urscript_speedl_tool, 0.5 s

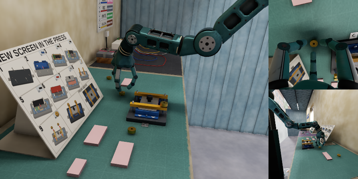R -33 366 943, 0 100 0, 65 0 -76, 41, tips 0 -29 152, 25 15 152, -25 14 153. Base. Camera 408, 2 37 93, 100 -5 0

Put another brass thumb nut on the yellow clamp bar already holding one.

speedl(in_tool([0.001, 0.003, 0.022, 0.00, 0.01, 0.00]), a=5)
rq_move(184)
set_thumb([0.000, 0.000, 0.000])
set_index([0.000, 0.000, 0.000])
set_middle([0.000, 0.000, 0.000])
set_base([0.000, 0.000, 0.000])
